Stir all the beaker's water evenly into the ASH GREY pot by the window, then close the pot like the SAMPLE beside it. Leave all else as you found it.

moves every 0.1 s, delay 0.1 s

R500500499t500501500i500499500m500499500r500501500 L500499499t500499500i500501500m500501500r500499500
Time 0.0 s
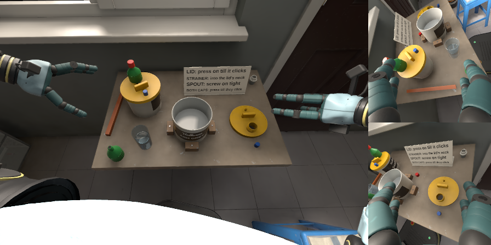C559 R574588321455562564589533531112t519434631i519566631m481566631r481434631e594607230 L430587329574566517485541410112t519566631i519434631m481434631r481566631e387509255

R499500499501499500500t500512500i500488500m500488500r500512500 Lt500488500i500512500m500512500r500488500
R498500500501497499500 Li500512500m500512500r500488500
R491501501502494499500t500511500i500489500m500489500r500511500 Lt500489500i500511500m500511500r500489500
R480503504504491498500t500511499i500490499m500490499r500510499 Lt500489500i500511500m500511500r500489500
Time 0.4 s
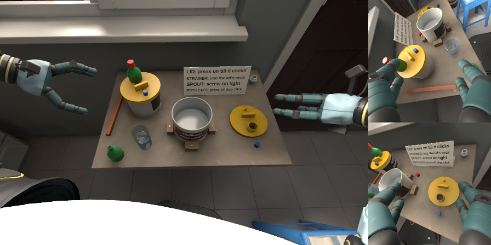C559 R574589321454562564589532533094t519445631i519556632m481556632r481444632e594607230 L430586329574566517485540410095t519555631i519444631m481444631r481556631e387509255

R465506506505489497500t500510500i500490500m500490500r500510500 Lt500489500i500511500m500511500r500489500
R451508507505489497500t500510501i500485501m500485501r500515501 Lt500489500i500511500m500511500r500489500
R443509507505489497500t500503500i500496500m500496500r500504500 Lt500489500i500511500m500511500r500489500
R438510506505489498500t500511499i500484499m500484499r500516499 Lt500489500i500511500m500511500r500489500
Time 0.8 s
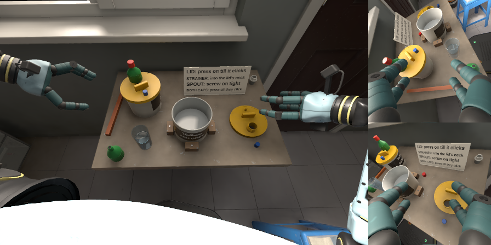C559 R561591323449560561585527545070t519457632i519543632m481543632r481457632e593608232 L430586329574566517485540410071t519542631i519456631m481456631r481544631e387509255

R436510504504490498500t500499499i500502499m500502499r500498499 Lt500496500i500510500m500510500r500490500
R436510501504490498500 Lt500496500i500504500m500504500r500496500
R436509497504491498500t500494500
R436508493504491498500 Lt500490498i500511498m500511498r500489498
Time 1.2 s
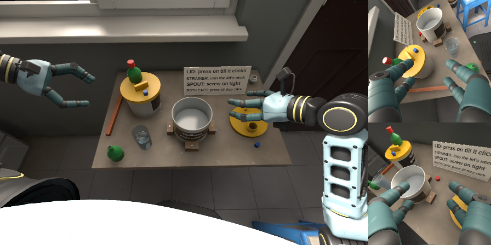C559 R539595325443559557580522556068t519458631i519542631m481542631r481458631e587610236 L430587329574566517485540410054t519535631i519465632m481465632r481535632e387509255

R436508488504491498500 Lt500498499i500503499m500503499r500497499
R437508484504491499500 Lt500501500i500501500m500501500r500499500
R439508479504491499500
R440507475504490499500 Li500497500m500497500r500503500
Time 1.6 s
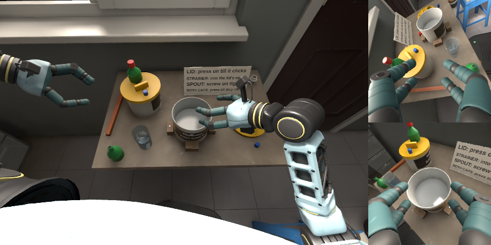C559 R517598321439558554574517565071t519456631i519544631m481544631r481456631e581613239 L430587329574566517485540410047t519532631i519469631m481469631r481531631e387509255

R442507471504490498500 Lt500501500
R443508468504490498500 Li500499500m500499500r500501500
R445511466504489498500
R447514464504488498500
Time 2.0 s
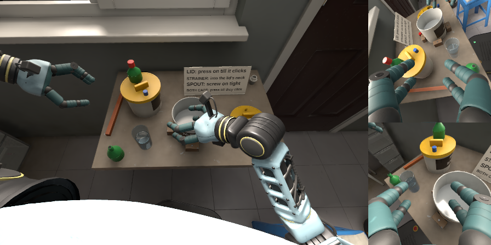C559 R497601312435558550567512573072t519456631i519544631m481544631r481456631e573615238 L430587329574566517485540410050t519533631i519467631m481467631r481533631e387509255

R453521470505486497500
R461532480506485497500
R472539495506485497500
R483542509505487497500
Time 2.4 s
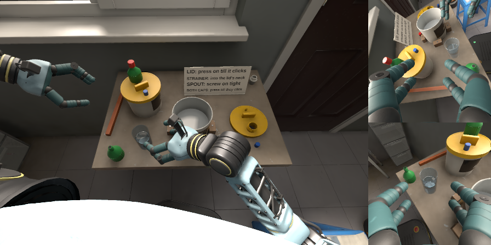C559 R481609303430557543555505583072t519456631i519544631m481544631r481456631e569616236 L430587330574566517485540410050t519533631i519467631m481467631r481533631e387509256

R491535515504491498500
R493526514502495499500
R495515509
hold
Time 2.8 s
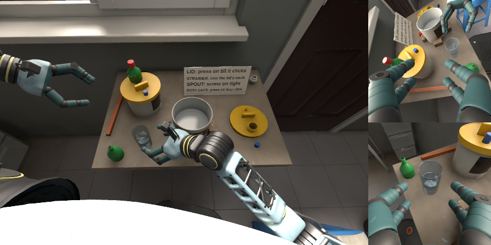C559 R477620307427557538546500589072t519456631i519544631m481544631r481456631e570616238 L430587329574566517485540410050t519533631i519467631m481467631r481533631e387509255

hold
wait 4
R501499499 L502499498
hold
hold
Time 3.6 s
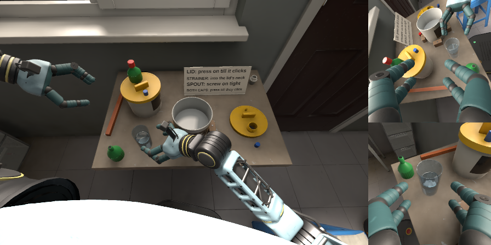C559 R476621308427558538546500589072t519456631i519544631m481544631r481456631e570615239 L430587329574566517485540410050t519533631i519467631m481467631r481533631e387509255

hold
R500500499
R495504502
R488509506
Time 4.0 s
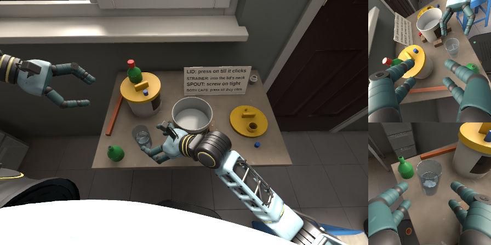C559 R476622308427558538546500589072t519456631i519544631m481544631r481456631e569616239 L430586329574566517485540410050t519533631i519467631m481467631r481533631e387509255

R481514510
R478517511
R478518511
R480517509
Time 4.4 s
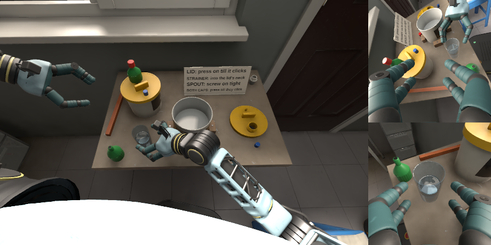C559 R470626312427558537546500589072t519456631i519544631m481544631r481456631e565616241 L430587329574566517485540410050t519533631i519467631m481467631r481533631e388509255

R483513508
R487509505
R493505503
hold
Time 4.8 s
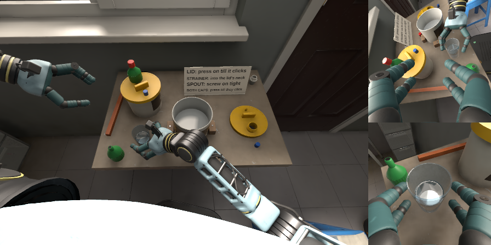C559 R464631314427558537546500589072t519456631i519544631m481544631r481456631e560615243 L430586329574566517485540410050t519533631i519467631m481467631r481533631e388509255

hold
hold
Rt500505500i500495500m500495500r500505500
hold
Rt500505500i500495500m500495500r500505500
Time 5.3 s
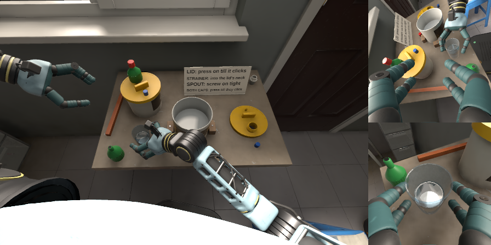C559 R464631315427558538546500589065t519459631i519541631m481541631r481459631e559615243 L430586329574566517485540410050t519533631i519467631m481467631r481533631e388509255

Rt500505500i500495500m500495500r500505500
Rt500505500i500495500m500495500r500505500
Rt500505500i500495500m500495500r500505500
Rt500505500i500495500m500495500r500505500
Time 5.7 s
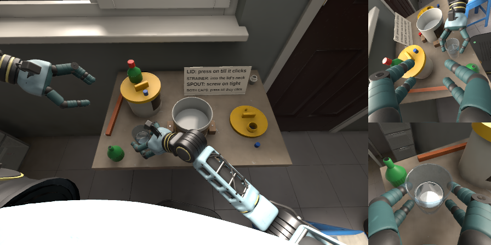C559 R464631315427558538546500589056t519464631i519536631m481536631r481464631e559615243 L430586329574566517485540410050t519533631i519467631m481467631r481533631e388509255

Rt500505500i500495500m500495500r500505500
Rt500505500i500495500m500495500r500505500
Rt500499500i500495500m500495500r500505500
Rt500499500i500499500m500499500r500505500
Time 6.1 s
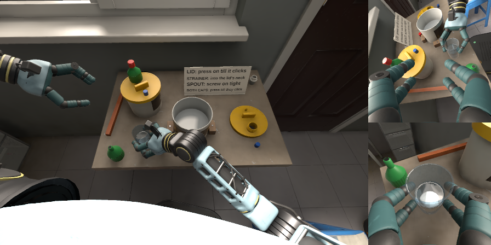C559 R464631315427558538546500589047t519468631i519531631m481531631r481469631e559615243 L430586329574566517485540410050t519533631i519467631m481467631r481533631e388509255

Rt500503499i500497499m500497499r500503499
Rt500509499i500489498m500489498r500511498
Rt500514497i500481495m500481495r500519495
Rt500514497i500479494m500479494r500521494
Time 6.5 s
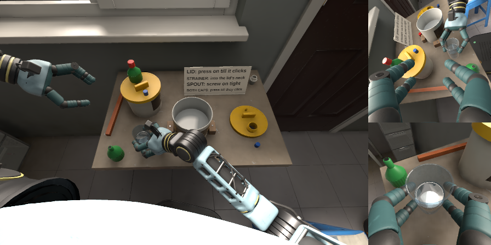C559 R464631315427558538546500589044t519470631i519530631m481531631r481470631e559615243 L430586329574566517485540410050t519533631i519467631m481467631r481533631e388509255

hold
Ri500480495m500479495
R501496499
R501492499m500480495
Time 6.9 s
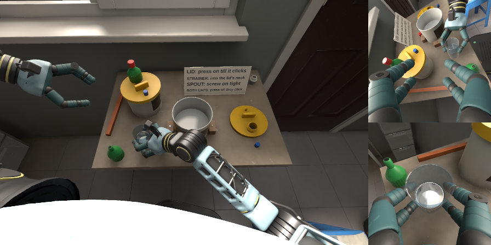C559 R464631315427558538546500589042t519471630i519529631m481530631r481471631e559615243 L430586329574566517485540410050t519533631i519467631m481467631r481533631e388509255

R501484499
R503476498500500501500
R508470494498502501500
R515467490496504502500
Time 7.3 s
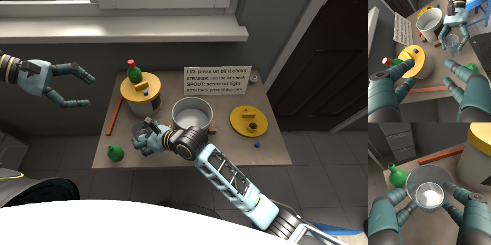C559 R464626314427557538546500589042t519471630i519529631m481530631r481471631e559615244 L430586329574566517485540410050t519533631i519467631m481467631r481533631e388509255

R524468485493507504500
R532469482491510505500
R537470482490511505500e514503482
R539471484490511505500e515502484
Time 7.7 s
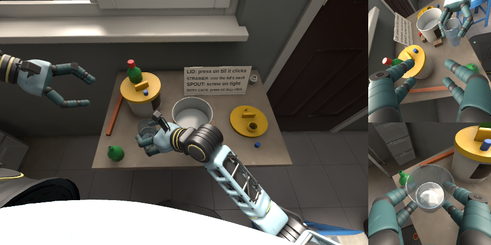C559 R473615310428557539553510584042t519471630i519529631m481530631r481471631e561616240 L430586329574565517485540410050t519533631i519467631m481467631r481533631e388509255

R540475490491510504500
R538480496493509504500
R533485501494507503500
R527489503495505503500
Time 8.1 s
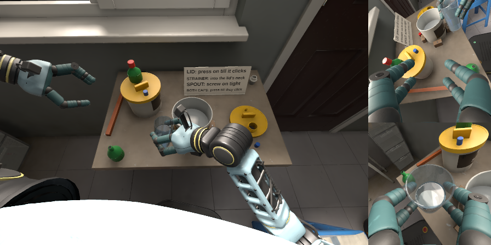C559 R486607307430558542562521576042t519471630i519529631m481530631r481471631e566617236 L430587329574565517485540410050t519533631i519467631m481467631r481533631e387509255

R518493502496504502500
R511496501497503501500
hold
hold
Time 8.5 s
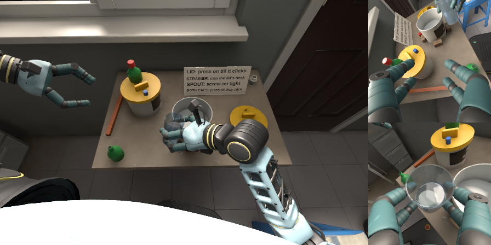C559 R492605308430558542565526572042t519471630i519529631m481530631r481471631e568616235 L430587329574566517485540410050t519533631i519467631m481467631r481533631e387509255

R501499499500501500500
hold
hold
hold
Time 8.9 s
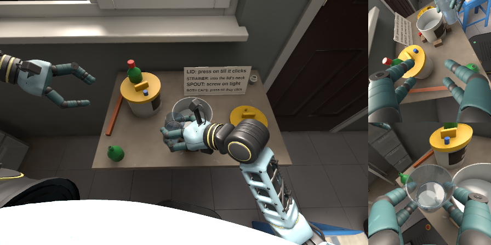C559 R492604308431558543565526571042t519471630i519529631m481530631r481471631e568616235 L430587329574566517485540410050t519533631i519467631m481467631r481533631e387509255

R501500499498500501500
R501499499496499502500
R501499500491499505500
R502498501487498507500
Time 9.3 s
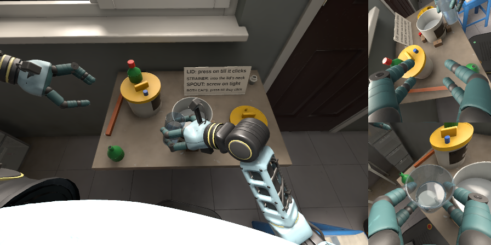C559 R492605308430559540565529571042t519471630i519529631m481530631r481471631e568616235 L430587329574566517485540410050t519533631i519467631m481467631r481533631e387509255

R503497504483499509500
R504496505481498510500
R505495506481499510500
R506495506482499511500
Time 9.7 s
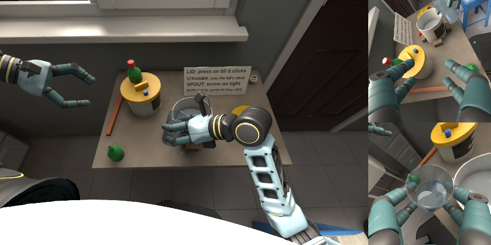C559 R492604309423558527559549564042t519471630i519529631m481530631r481471631e565616238 L430587329574566517485540410050t519533631i519467631m481467631r481533631e387509255

R505495506484500510500
R505496505486500510500
R504496504487500510500
R504496503487501510500
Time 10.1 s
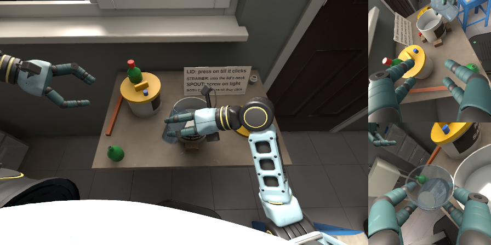C559 R494602311415551515551569552042t519472630i519529631m481530631r481471631e562616242 L430587329574566517485540410050t519533631i519467631m481467631r481533631e387509255

R503497502486501509500
R503497501486500509500
R502497501487500509500
R502497501487500510500
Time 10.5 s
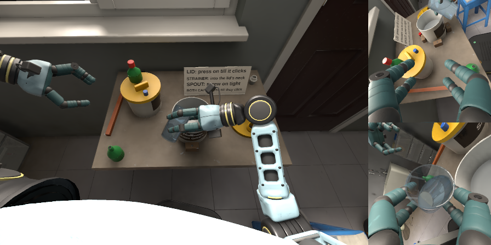C559 R495601312411544508544580540042t519472630i519529631m481530631r481471631e560615243 L430587329574566517485540410050t519533631i519467631m481467631r481533631e387509255

R501498501487500509500
R502498501487500509500
R502498501487500509500
R502497501487500509500
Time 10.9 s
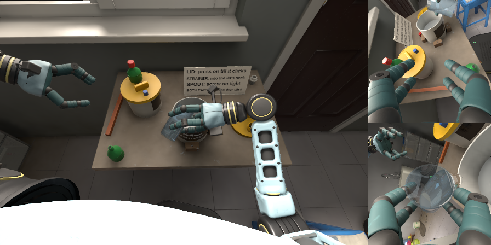C559 R495601313406535502534590527042t519472630i519529631m481530631r481471631e558615244 L430587329574566517485540410050t519533631i519467631m481467631r481533631e387509255

R503497501486500509500
R503497502486500509500
R503497503486500510500
R503497503487500510500
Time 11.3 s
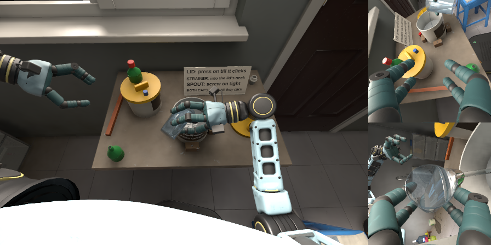C559 R495599313403524497524596511041t519472630i519529631m481530631r481471631e555615244 L430587329574566517485540410050t519533631i519467631m481467631r481533631e387509255

R504496504487501509500t500513497i500479494m500479494r500520494
R504495504486501509500
R504494504485500510500
R505493504484500511500e498499504
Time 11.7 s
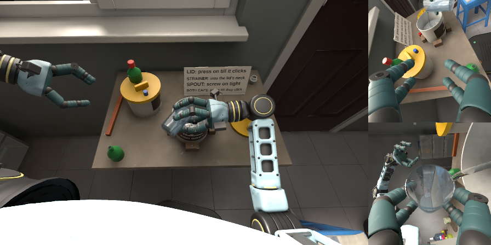C559 R496598315401512495513599495041t519472630i519529631m481530631r481472631e553615245 L430587329574566517485540410050t519533631i519467631m481467631r481533631e387509255

R505492506483500512500e503500504
R506492507482500513500e503499504
R506492507482500513500
R507492507482500513500
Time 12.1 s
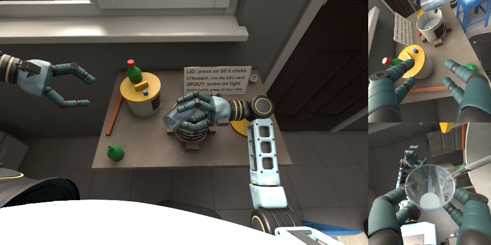C559 R498595317400497493499597475041t519472630i519529631m481530631r481472631e553614246 L430586329574566517485540410050t519533631i519467631m481467631r481533631e387509255

R506492507482500512500
R506493506483500511500
R505495505487500509500
R504497503491501506500e501501499
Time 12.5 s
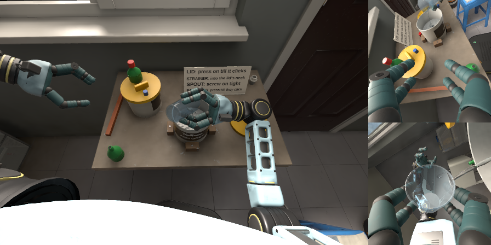C559 R500592320402482495485588455041t519472630i519529631m481530631r481472631e552614247 L430587329574566517485540410050t519533631i519467631m481467631r481533631e387509255

hold
hold
R501499499500500501500
hold
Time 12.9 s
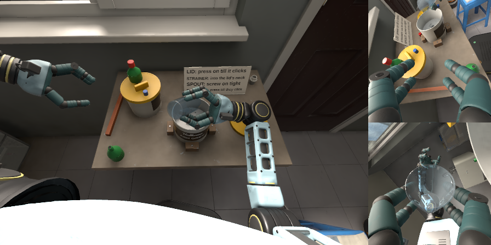C559 R501592321403478497482585450041t519472630i519529631m481530631r481472631e552614246 L430586329574566517485540410050t519533631i519467631m481467631r481533631e387509255

hold
hold
R500500498502500499500
R499501497504500497500
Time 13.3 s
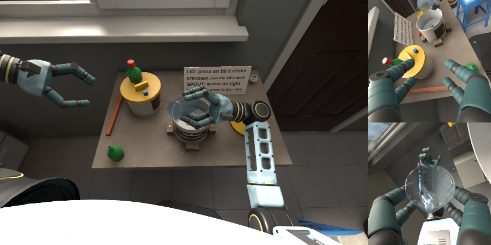C559 R501592321403477497481585450041t519472630i519529631m481530631r481472631e552614247 L430586329574566517485540410050t519533631i519467631m481467631r481533631e387509255

R497502494509500494500
R496504492513499491500
R495506491516499489500
R495506491518499487500
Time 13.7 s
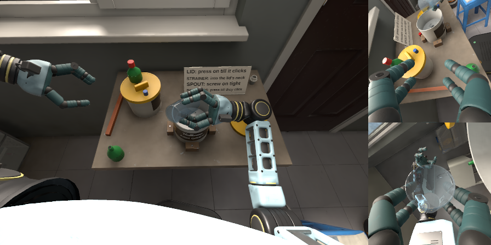C559 R499593319401487494490592462041t519472630i519529631m481530631r481472631e554614247 L430586329574566517485540410050t519533631i519467631m481467631r481533631e387509255

R495507491520500487500
R495507491520500486500
R495507491520500486500
R495506492520500487500
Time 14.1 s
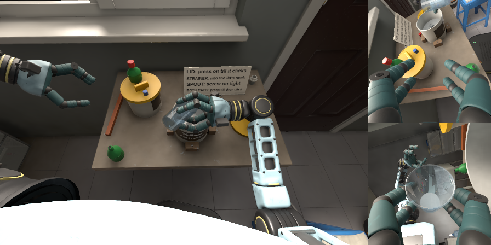C559 R497596316400502493504598482041t519472630i519529631m481530631r481472631e556614246 L430586329574566517485540410050t519533631i519467631m481467631r481533631e387509255

R489499496520499488500
R481493501519498489500
R474492505520497489500
R470496506520497489500
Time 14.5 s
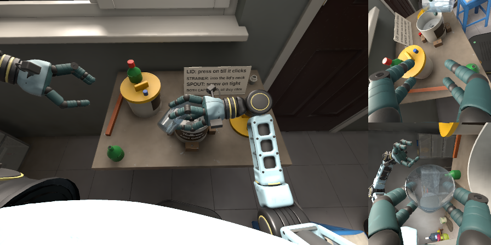C559 R491596316402520494520598508041t519472630i519529631m481530631r481472631e558613249 L430586329574566517485540410050t519533631i519467631m481467631r481533631e387509255

R470501505521497489500
R471504503521497489500
R475506499521497489500
R478508496521497490500
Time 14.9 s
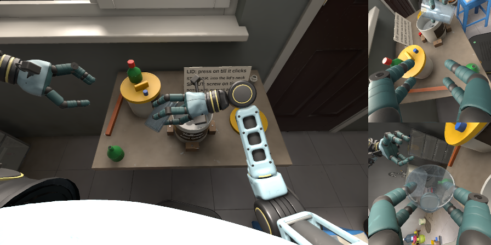C559 R482597318406533497530591529041t519472630i519529631m481530631r481472631e557612253 L430586329574566517485540410050t519533631i519467631m481467631r481533631e388509255

R483510491521497490500
R488512487521497490500
R492514484521497489500
R495515482521496489500
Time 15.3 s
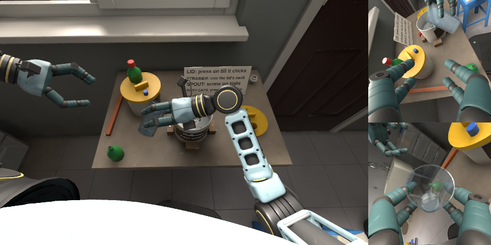C559 R476601315410544503539576552041t519472630i519529631m481530631r481472631e557612254 L430586329574566517485540410050t519533631i519467631m481467631r481533631e388509255

R496515482521496489500
R497516484521496489500
R495517488521496489500
R493518492521496489500
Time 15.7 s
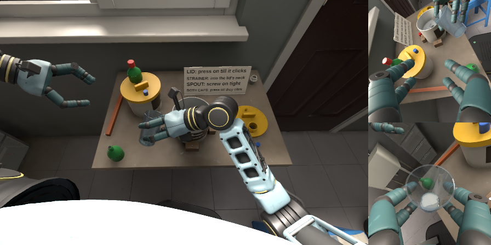C559 R475607310417554512546554570041t519472630i519529631m481530631r481472631e561613250 L430586329574566517485540410050t519533631i519467631m481467631r481533631e388509255

R490518497521496489500
R487519501521497490500
R484521505521497490500
R482523508520497490500
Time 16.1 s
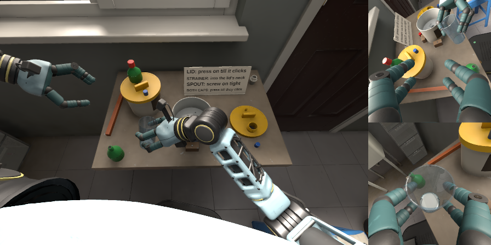C559 R471614310424560523548529583041t519472630i519529631m481530631r481472631e563613249 L430586329574566517485540410050t519533631i519467631m481467631r481533631e387509255

R481526510519497490500
R482529511517497491500
R487529508512498494500
R493527505508499496500
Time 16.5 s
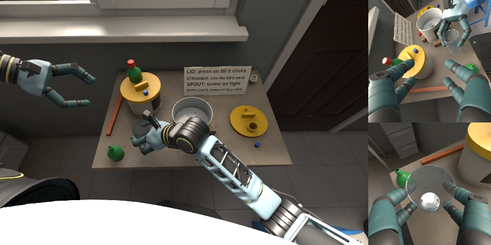C559 R464623314430563534546505588041t519472630i519529631m481530631r481472631e561613250 L430586329574566517485540410050t519533631i519467631m481467631r481533631e388509255

R498523501
R500518500
R501511499
hold
